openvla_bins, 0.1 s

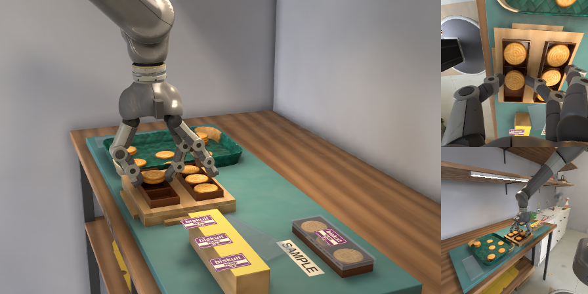R -125 47 1054, 0 95 32, 93 -12 34, 38, tips 0 -32 176, 30 106 171, 0 29 178, -30 106 170. Base. Camera 467, 0 -95 -33

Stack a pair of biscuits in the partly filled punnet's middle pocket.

128 128 128 128 128 128 68 128 127 128 128 128 128 128 130 127 128 128 128 128 128 128
